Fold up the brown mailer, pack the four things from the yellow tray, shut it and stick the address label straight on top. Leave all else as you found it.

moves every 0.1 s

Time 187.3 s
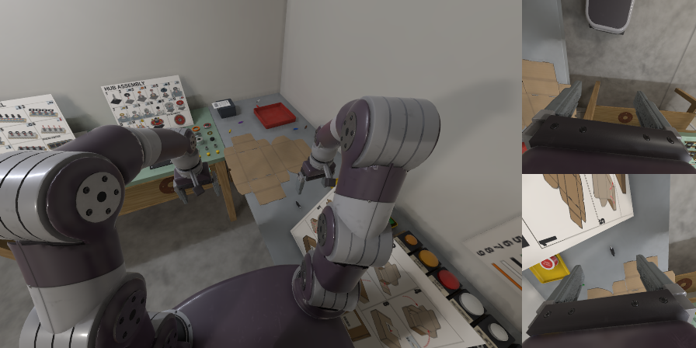C549 R547638354500600499404500471094e540536301 L451631340500600499404499471094e447539280

R500499499 L500499499
R500497499 L500497499
R500491499e500492500 L500491499e500492500
R499484498e500484500 L499484498e500484500
R499477498e500478499 L499477498e500478499
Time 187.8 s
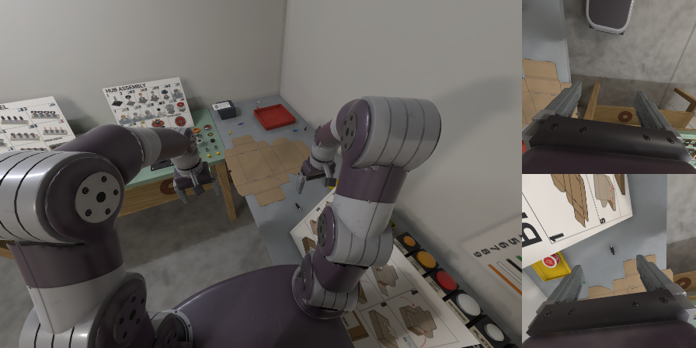C549 R547638354500600499404500471094e539537301 L451630340500600499404499471094e447540279

R500472498e500477497 L499473498e500477498
R500471499e500477497 L500472499e500476499
R500476499e500478500 L500476499e500478500
R499478499e500478501 L500478499e500478500
R499479499e500478501 L500479499e500479500
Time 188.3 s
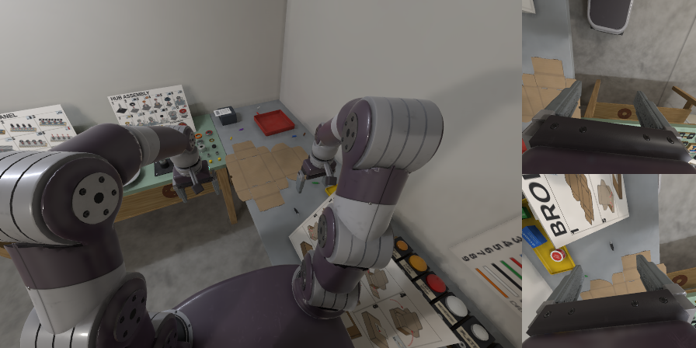C549 R547637354500600499404500471094e539537300 L451629340500600499404499471094e447539279

R500478499e500478501 L500478499e500479500
R500478498e500478500 L499478498e500478500
R500477499e500478500 L499477498e500478500
R499479499e500478501 L500480498e500479501
R499486499e500482504 L500486499e500482503
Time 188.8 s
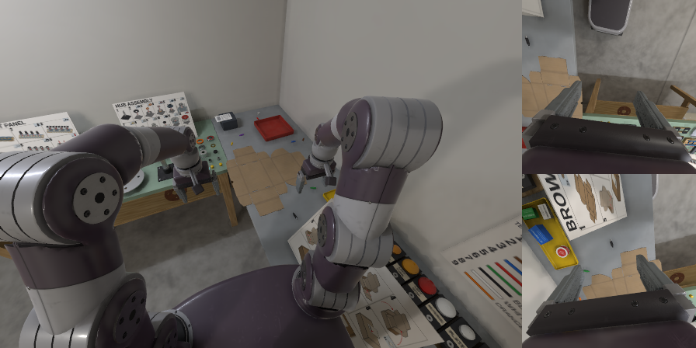C549 R547637354500600499404500471094e539537301 L451630340500600499404499471094e447540279

Re500490503
R500498499
hold
hold
hold
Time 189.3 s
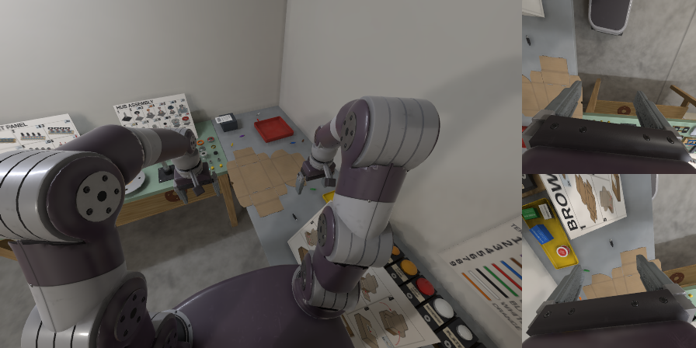C549 R547639354500600499404500471094e540536301 L451631340500600499404499471094e447539280

hold
B501503496
B504508489
B507514481
B509520474
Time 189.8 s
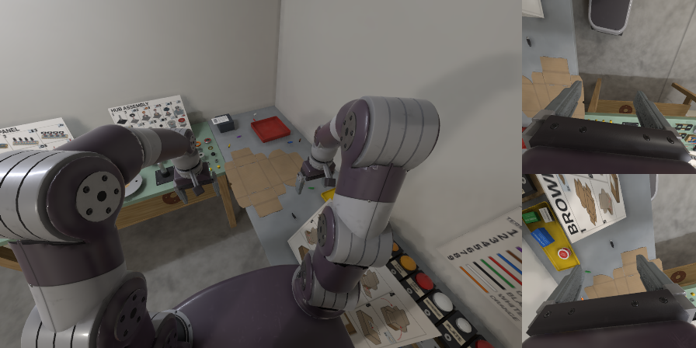C549 R546639354500600499404499471094e539536302 L450631340499600499404499471094e447539279

B511525466
B514530459
B517535452
B520539447
B522543441
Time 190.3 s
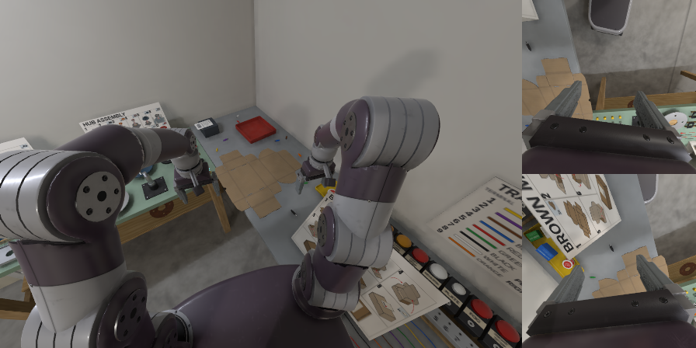C549 R546638354500600499404500471094e539536302 L451631340500600499404499471094e447539280

B524548434
B526551429
B528554425
B530557422
B531560418
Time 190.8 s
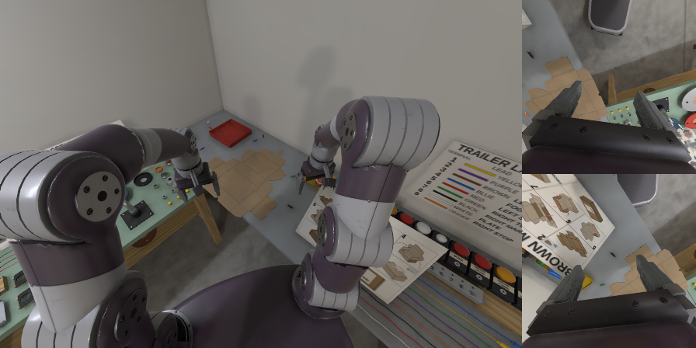C549 R546638355500600499404500471094e541536303 L451630340500600499404499471094e450539279

B532561416
B533562413
B534562412
B533562413
B534564412
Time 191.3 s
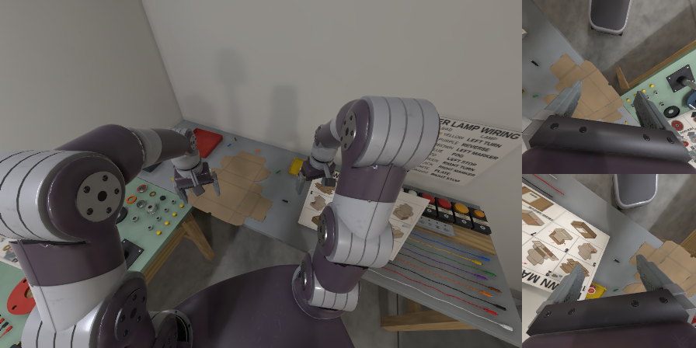C549 R547638354500600499404500471094e541536303 L451631340500600499404499471094e450539278

B533563414
B532561415
B531559418
B531558419
B529555424
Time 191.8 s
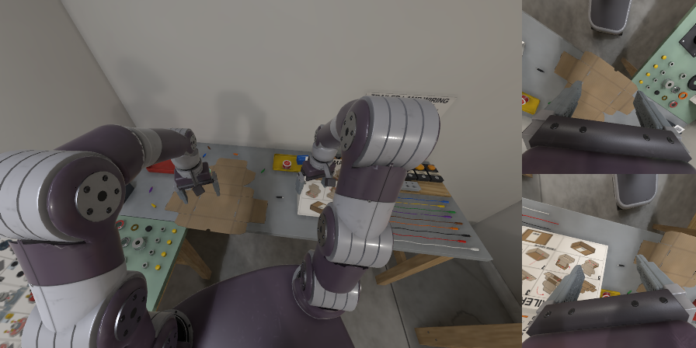C549 R547638354500600499404500471094e542536303 L451631340500600499404500471094e450539279

B527552427
B525549432
B523546437
B521541444
B518537450
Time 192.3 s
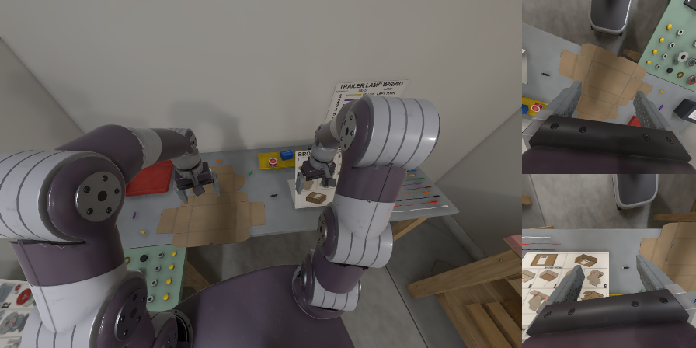C549 R547638354500600499404500471094e541536302 L451631340500600499404500471094e450539279

B516532456
B513527463
B510522470
B507517478
B505510486
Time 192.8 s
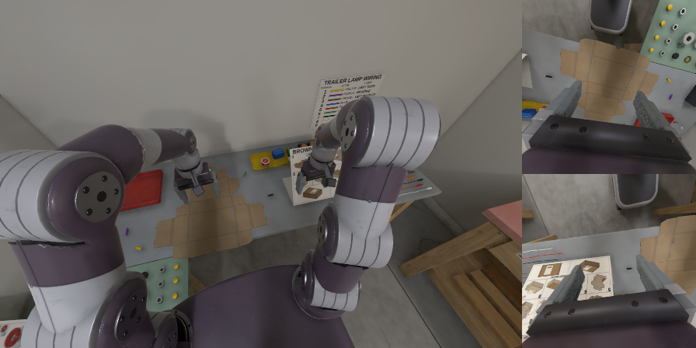C549 R547638354500600499404500471094e541536301 L451631340500600499404500471094e449539279

B503505493
hold
hold
hold
hold
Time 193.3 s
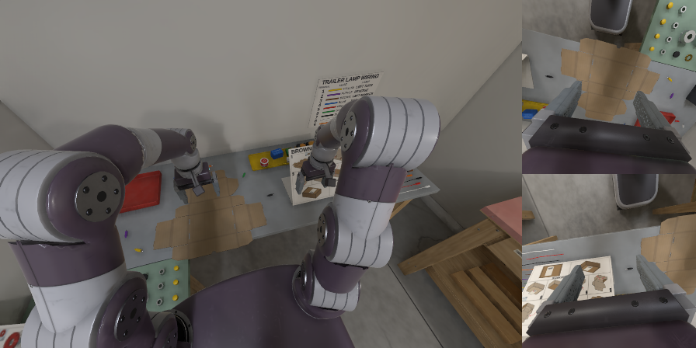C549 R547638354500600499404500471094e539536301 L451631340500600499404499471094e447539280

hold
hold
hold
hold
R488519504500501500473 L481516498500500500480
R476540509500501500460 L461534498500501500460
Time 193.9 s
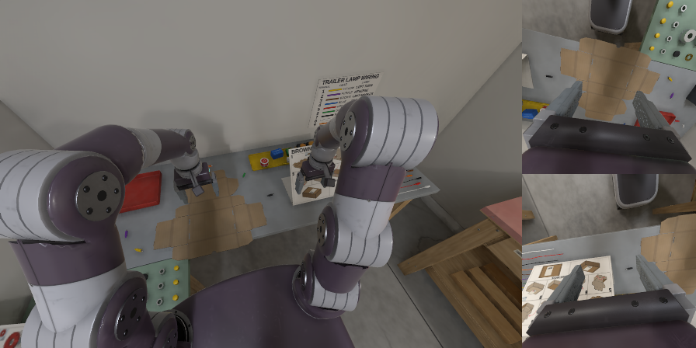C549 R545641355500600499404500471080e539537304 L448633340500600499404499472077e446539281

R469551512500501500460 L451543500
R469550513501502500460 L450543501501501500480
R469551512 L451543499501501501500
R470550510501501501486 L452542497501501501480
R471550510501501501500 L452542496501501501500
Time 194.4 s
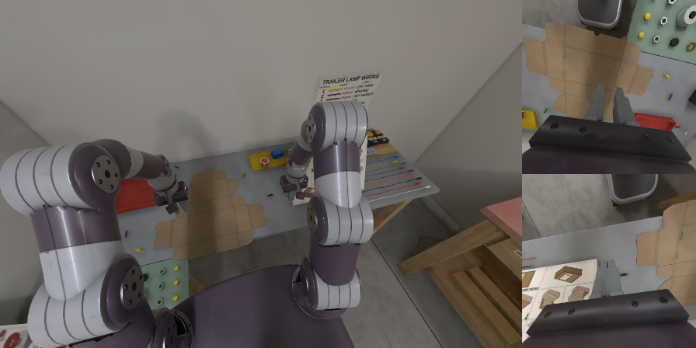C549 R530668361500600499404500474000e533551325 L424655340501600499404500473013e435548292

R471549511502502501500 L452542497501501501487
R470551512502502500500 L451542498
R469551512 L451542499500501501500
R469551512501501501500 L451543499501502501500
R472547510501502501500 L451543498
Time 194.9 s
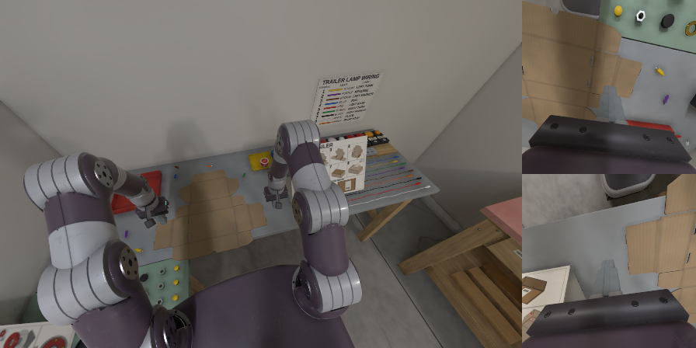C549 R515694368501600499403501476000e521572340 L400678339501600499403501476000e418564302

R483529505 L452542497501501502500
R493511501 L453541497
L457537498501501501500
L462533498501501501500
L473523499
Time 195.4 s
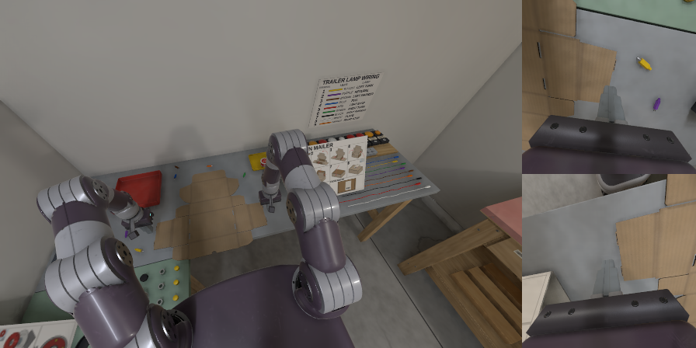C549 R511702369500600500403500477000e518579343 L379696339501600500403501477000e402584305

L485513499
L493504499
L498500499
hold
hold
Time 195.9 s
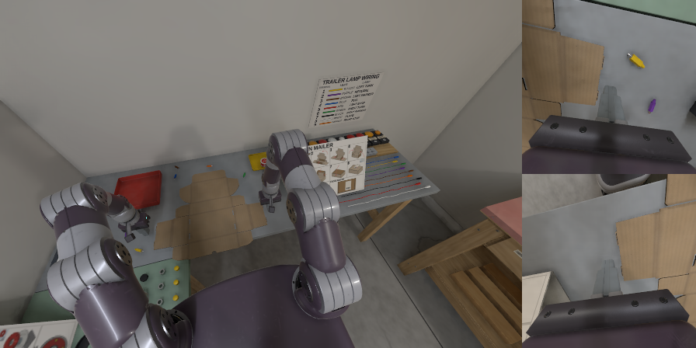C549 R511702369500600500403500477000e518579343 L373702339500600500403500477000e399588305

hold
hold
hold
R502498499 L502498499
hold
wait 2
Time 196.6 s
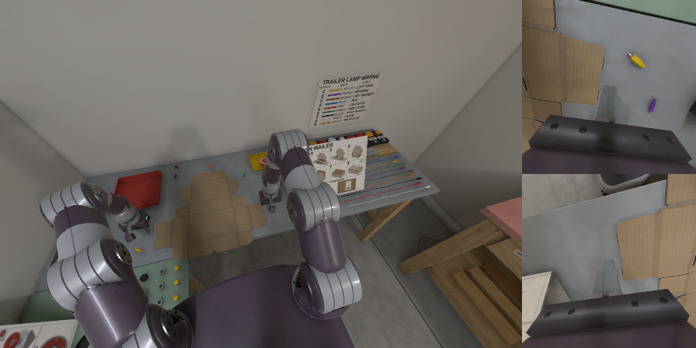C549 R511702369500600500403500478000e518579343 L373702339500600500403500477000e399588305

R498513499 L503512498
R496525498 L504524498
R497524498 L503523499
R500513499 L501513500
R501507499 L501506499
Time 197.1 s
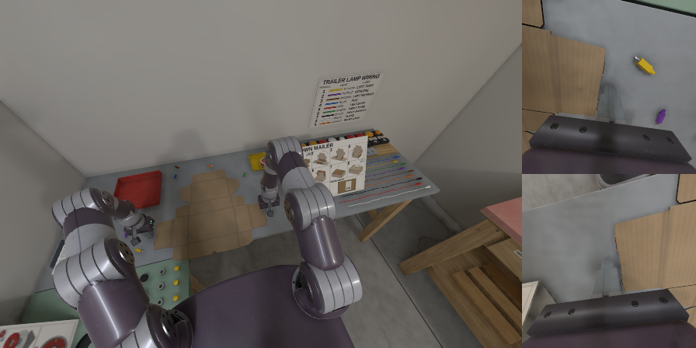C549 R510710369500600500403500478000e517586345 L374710338500600500403500477000e399594306

R501505498 L502505498
R501503498
R501502499
hold
hold
R499501499 L503500500
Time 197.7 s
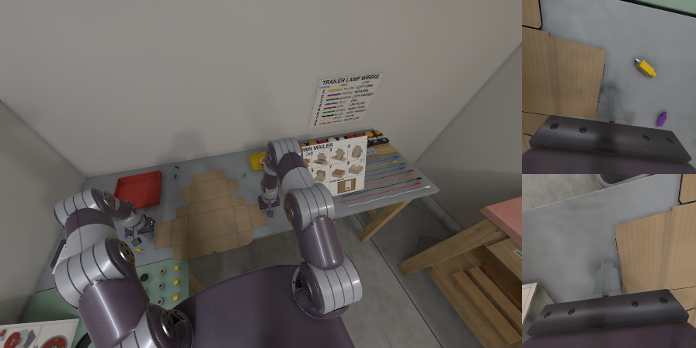C549 R510711369500600500403500477000e516587346 L374711338500600500403500477000e399596307

R496500498 L505499500
R492500497 L509500501
R490499496 L510499502
R492495497 L508494501
R495488498 L507488500
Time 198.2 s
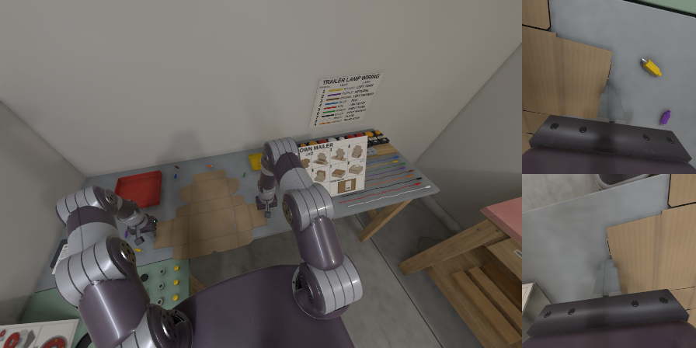C549 R507711368501600500403501478000e514587345 L376710339499600500403499477000e400594308

R493480498 L510481500
R490475496 L514477501
R485474495 L518475502
R479476494 L524478503
R471483492 L531484505
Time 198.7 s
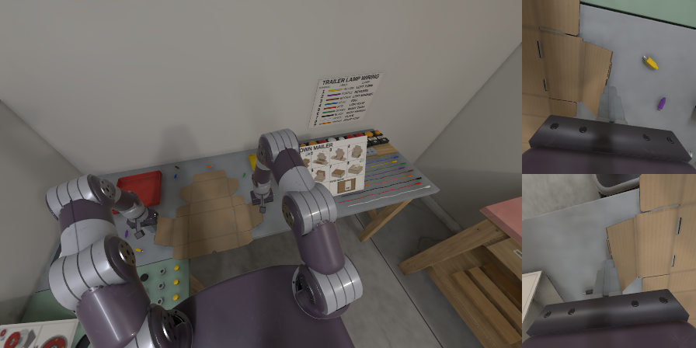C549 R501697367502600500403502478000e511577341 L383697341498600501403498477000e405583308

R465489490 L538491506
R461498490 L541499507
R466500492 L537504506
R497500499 L504500501
R532499507 L470499492
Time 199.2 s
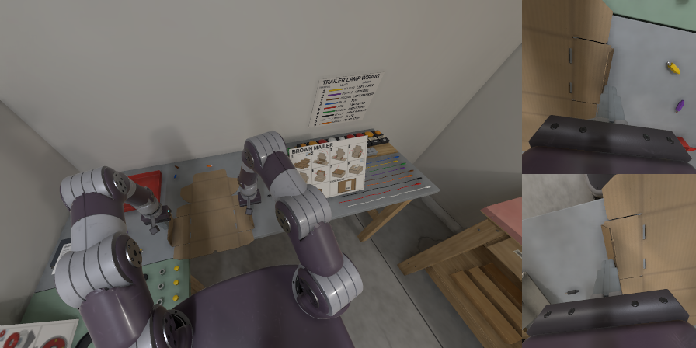C549 R491696364501600500403501477000e503576335 L393696343500600500403500477000e413579309

R551505511 L452505487
R548509513 L454509490
R521500519 L473500508
R492489526 L496488528
R473489531 L511489540
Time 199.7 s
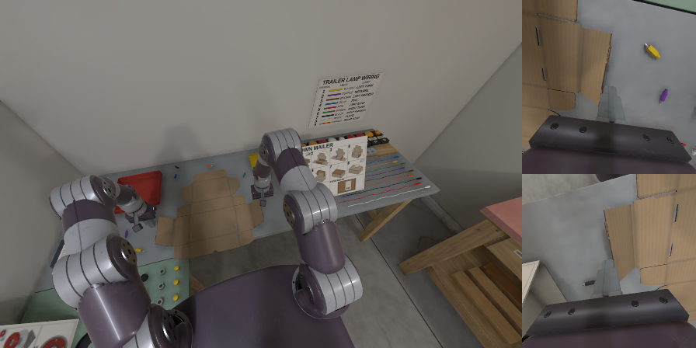C549 R501696375500600500403500477000e513577341 L380696348500600500403500477000e405585308

R467499531 L517498543
R464507532 L518506545
R467513530 L517513542
R476526520 L514527528
R487536509 L509536514
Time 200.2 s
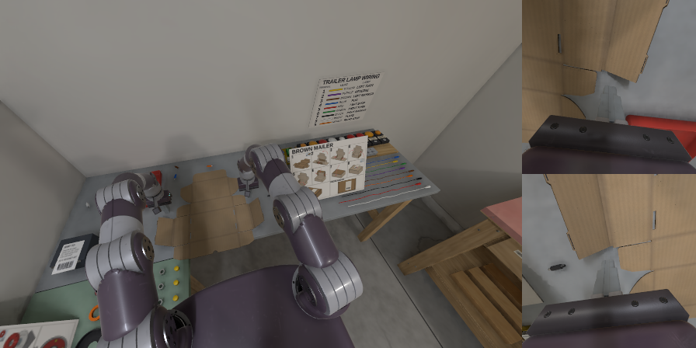C549 R485704388501600499403501477000e505592344 L388704366500600499403500477000e412600317

R495530501 L505530504
R499516499 L502516500
R501507499 L501507499
R501506499 L501506498
hold
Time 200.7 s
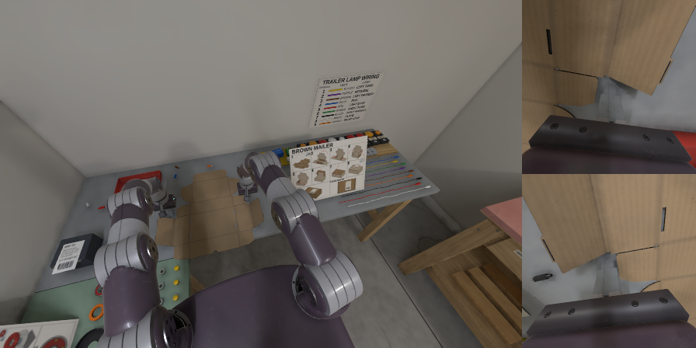C549 R484711388501600500403501477000e504601346 L388711367500600500403500477000e412609319

hold
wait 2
R499500499 L503500500
R497500498 L505500500
R495500499 L507500501
R495500500 L508500502
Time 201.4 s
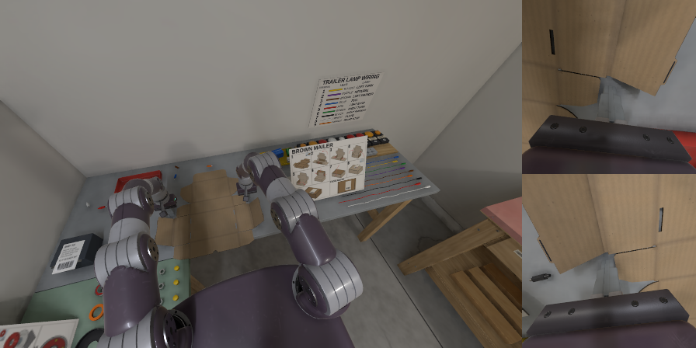C549 R483711388501600500403501478000e503602346 L390711368500600500403500477000e413609319

R495500500 L509500503
R496499500 L508499504
R497494500 L506494502
R496487499 L507487502
R494481498 L508480501
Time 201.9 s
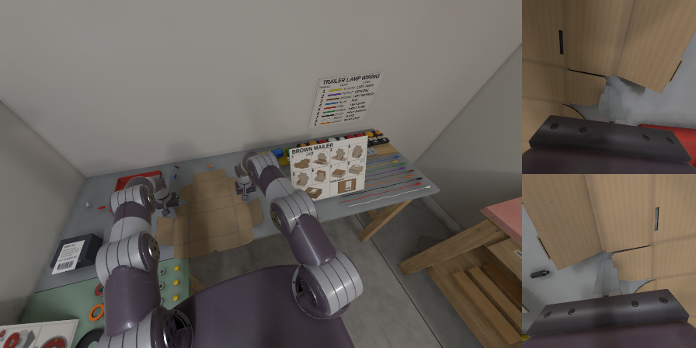C549 R482710389501600500403501478000e503601345 L392710369499600500403499477000e414607319

R492478496 L510478500
R489478496 L513479500
R486480495 L515481501
R483483495 L518484502
R481486494500500502500 L520487503500501498500
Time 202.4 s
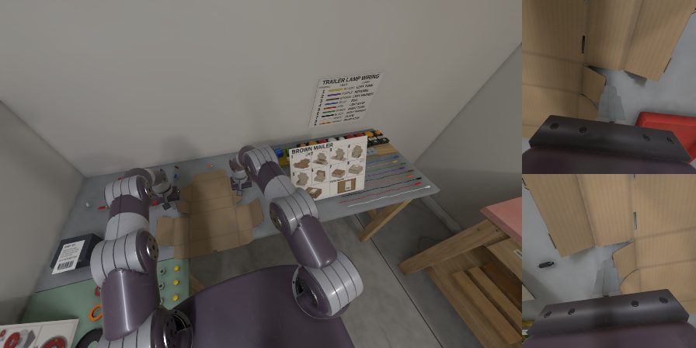C549 R477699388501600500403501478000e500593343 L397698370499600500403499477000e417597320

R478493493499499504500 L524493504500500496500
R475499493498499506500 L527499505501500494500
R470504492498500508500 L530503507502500492500
R467505492499500508500 L533504507502500492500
R468510490499500508500 L534509506502500493500
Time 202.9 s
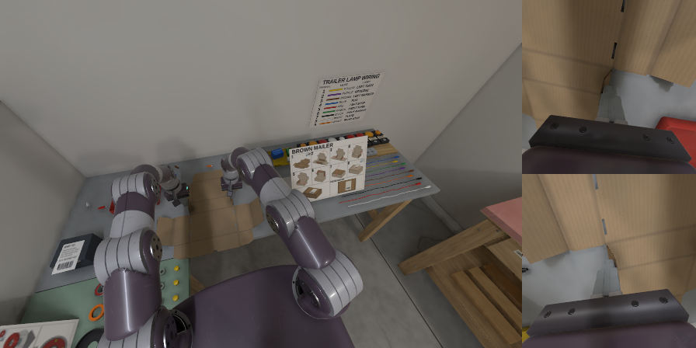C549 R463698384492600498403492477000e496595340 L411698373509600502403509477000e423596321

R471514491499500507500 L532514506502500493500
R477519493499500506500 L526519505502501494500
R482522495499500505500 L518522503501500496500
R490519497 L511519501501500498500
R496513498 L506513500
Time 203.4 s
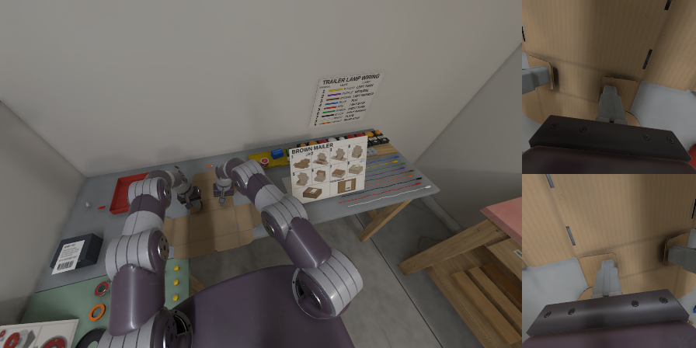C549 R452707382484599496404483478000e492606340 L422707376516599504404517478000e426604323

L502506499
R502499499 L499499498
R511483501501500497500 L491483496499500503500
R522466504501500493500 L480466494498500506500
R534461507502500491500 L467460491498500509500
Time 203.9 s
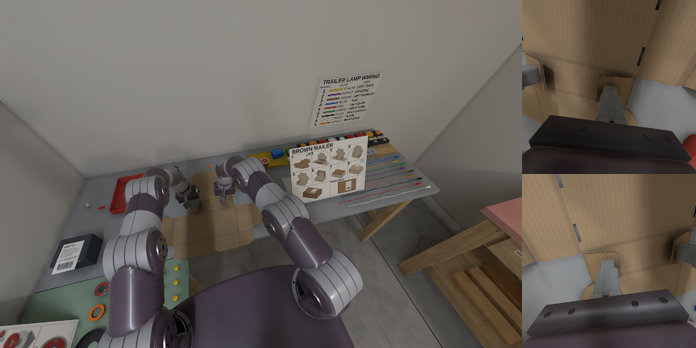C549 R454705382486599497404486478000e493600339 L420705375514599503404514478000e425599322

R543468506502500490500 L460468486498500510500
R544479495502500491500 L464479476498500509500
R541488480502500493500 L473488465498500507500
R536496466 L484496454
R531501458500500498500 L492501448
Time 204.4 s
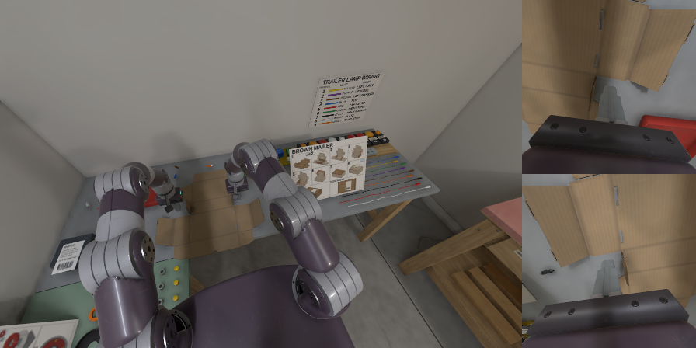C549 R475693377499600501403499477000e499582337 L403693361501600501402501478000e420585315

R529505454 L496504445499500501500
R529506453 L496504446
R528505454 L496505447
R528505455 L496506447
R527508455 L496507447
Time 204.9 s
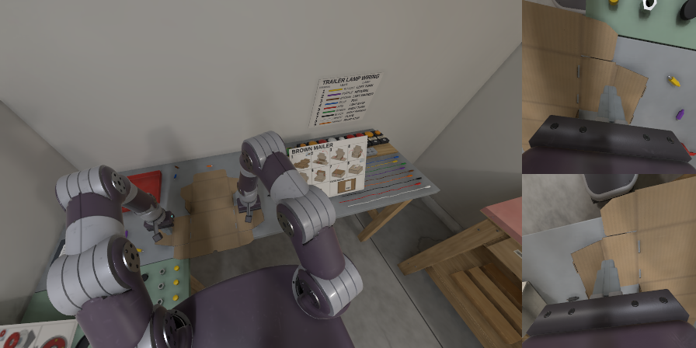C549 R488696356500600501403500477000e502573332 L401696337500600501402500478000e415575307

R526513457 L497512450
R517527469e501503499 L499526465e484515502
R508538483 L501538482
R502532495 L502532494
R500517499 L501517499
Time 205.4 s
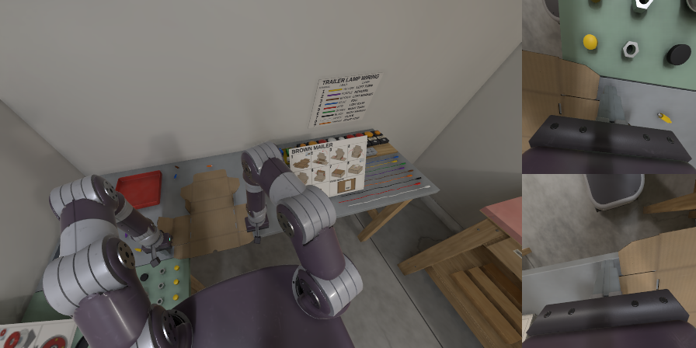C549 R496708341500600500403500477000e501582334 L400708320501600500402501478000e408583307

R500507499 L502507499
R501505498 L502504498
L502505498
hold
hold
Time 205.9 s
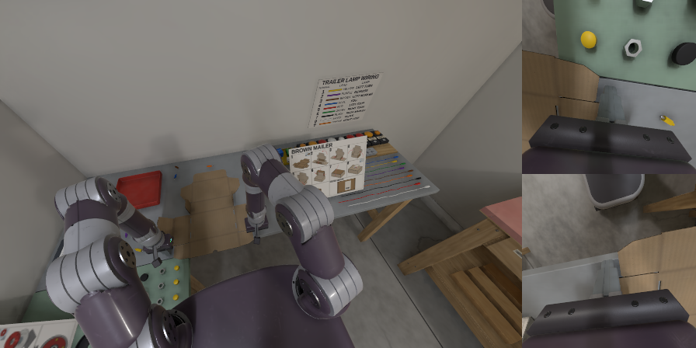C549 R496711342500600500403500477000e500584334 L400711320500600501402500478000e408585308

R499503498 L504502499
R497501498 L506500500
R493500497 L510500501
R490499495 L513499502
R493494496 L510494502
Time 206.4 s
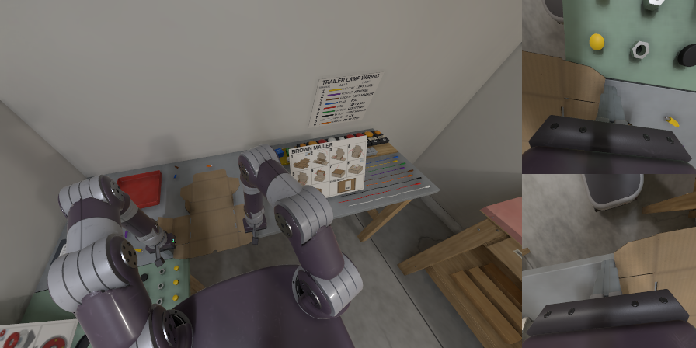C549 R494711340500600500403500477000e499583332 L403711320500600500402500478000e410584308

R496488498 L506487500
R494481500 L508481500
R492478498 L510479501
R490478497 L512479501
R487480497 L514481502
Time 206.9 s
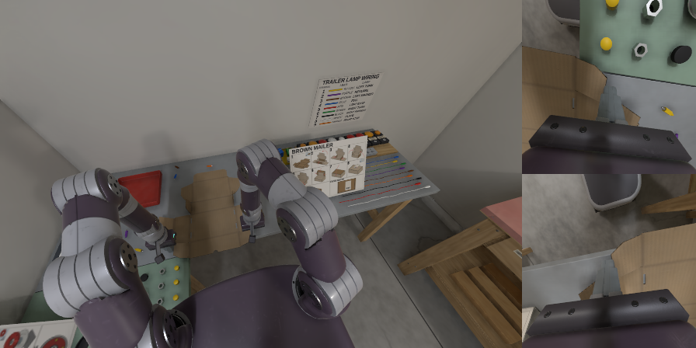C549 R492703340501600500403501477000e499576328 L405703321499600500402499478000e414576306

R484483496 L517483503
R482486496 L520486504
R478492495499500504500 L524492505501500496500
R473497494498500507500 L528498506502500493500
R469502493498500508500e489504497 L532503508502500492500
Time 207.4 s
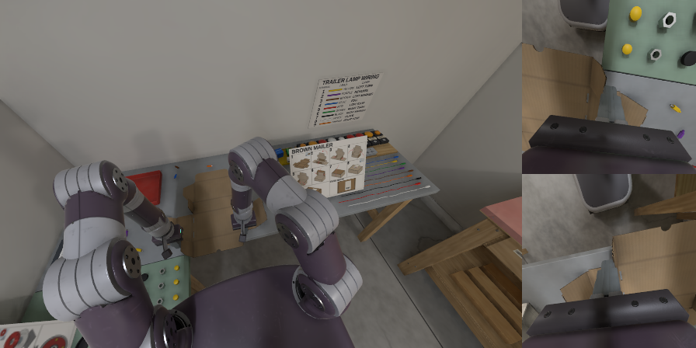C549 R482697338497600499403497478000e496571324 L416696323503600501403504478000e421571306

R466505492498500508500e487508496 L534505509502501492500e508504501
R468509492499500508500 L534509508502501492500
R469513493499500508500 L532514508502500493500
R475517494499500507500 L526518506502500494500
R481520495499500505500 L519521504502500496500
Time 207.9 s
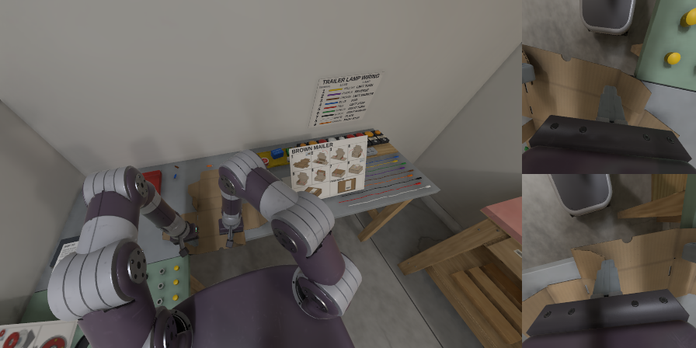C549 R466703334486599497404485478000e490579320 L431702326515599503404515478000e428578308

R489517497499500503500 L511518503
R494512499 L506512502501500499500
R498506500 L502505501
R501501500 L500499500e500500496
R507488501501500498500e502502501 L493484498500500502500e499486494
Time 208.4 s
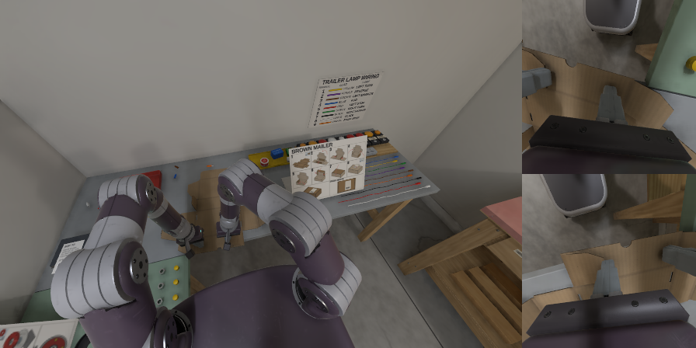C549 R463708334483599496404483478000e489584320 L434708327516599504404517478000e429584309

R516474503501500495500 L485471496499500505500
R526468505502500494500 L476467494498500507500
R534473505502500493500 L470474490498500507500
R535478507502500492500 L467478490498500508500
R532482507502500491500 L469482492498500509500
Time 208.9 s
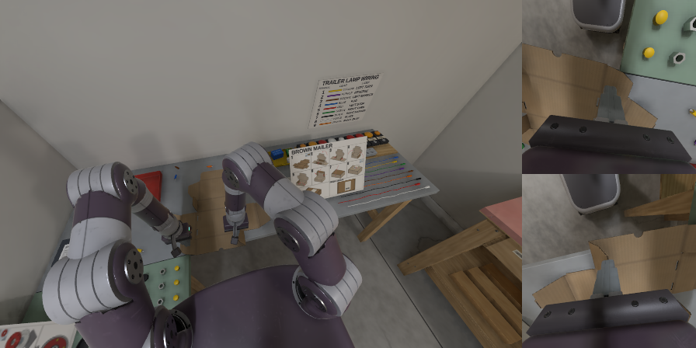C549 R475696336493600499403493477000e493571321 L421696325506600502403507478000e424571306

R523488505501500493500 L479488494498500507500
R514493502501500495500 L489493496
R508496500 L495496497499499502500
hold
hold
